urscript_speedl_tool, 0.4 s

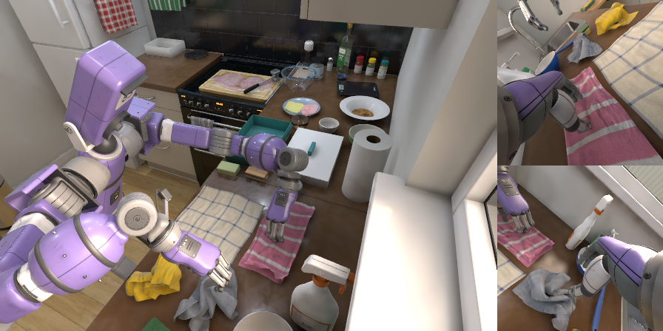R -118 591 313, 1 100 0, 96 -1 -29, 52, tips 15 13 125, 21 80 125, 4 80 126, -12 80 122. L 57 718 517, 7 100 -6, 45 2 89, 52, tips 15 -13 125, 21 -81 125, 4 -80 125, -12 -80 121. Base. Camera 754, -3 66 75, 100 5 0

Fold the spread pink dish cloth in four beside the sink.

speedl(in_tool([0.000, 0.000, 0.000, 0.00, 0.00, 0.00]), a=5) # right
rq_move(116) # right
set_thumb([0.000, 0.000, 0.000]) # right
set_index([0.000, 0.000, 0.000]) # right
set_middle([0.000, 0.000, 0.000]) # right
set_ring([0.000, 0.000, 0.000]) # right
speedl(in_tool([0.004, 0.008, 0.040, 0.02, 0.04, 0.02]), a=5) # left
rq_move(116) # left
set_thumb([0.000, 0.000, 0.000]) # left
set_index([0.000, 0.000, 0.000]) # left
set_middle([0.000, 0.000, 0.000]) # left
set_ring([0.000, 0.000, 0.000]) # left
set_base([0.000, 0.000, 0.000])
